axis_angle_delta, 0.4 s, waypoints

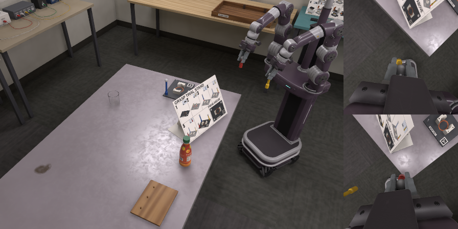R 444 -133 360, 34 4 -94, 13 -99 1, 23. L 386 78 337, 35 -11 -93, -32 -95 0, 23. Base. Camera 1649 1091 1341, -36 -65 -67, -88 47 1

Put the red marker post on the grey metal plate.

right position: 0.1 -0.3 -0.1; rotation: 0.87 0.47 0.15 0.1; gripper: 0.0
left position: 0.1 -0.3 0.0; rotation: 0.90 0.43 0.08 0.3; gripper: 0.0
base: 2.7 -5.8 0.1
